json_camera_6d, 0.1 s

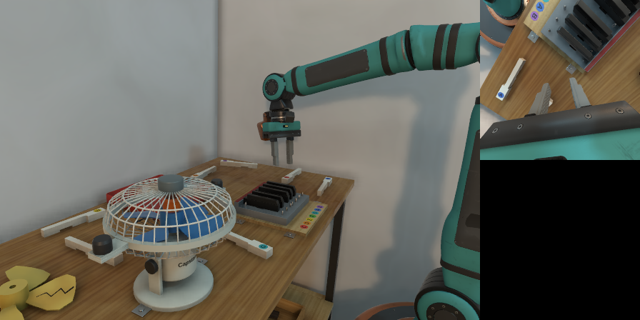R 133 3 1015, 5 99 10, -92 9 -39, 38. Camera 373, 2 -96 -27
{"arm": {"position": [0.133, 0.003, 1.015], "rotation": [0.392, 0.073, -0.917, -0.918, 0.088, -0.386], "gripper": 0.038}}

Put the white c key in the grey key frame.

{"arm": {"position": [0.149, 0.002, 1.057], "rotation": [0.068, 0.154, -0.986, -0.998, -0.005, -0.069], "gripper": 0.038}}
